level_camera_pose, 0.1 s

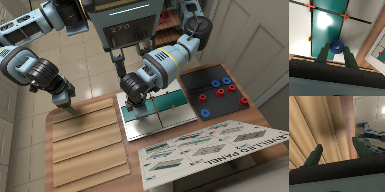R -350 595 321, 1 100 -1, -30 1 95, 81. L -65 635 282, -1 100 0, 30 0 -95, 39. Base. Camera 701, -6 86 50, 100 7 0
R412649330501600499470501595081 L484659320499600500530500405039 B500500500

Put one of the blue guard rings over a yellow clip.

L484660320499600500530500405029
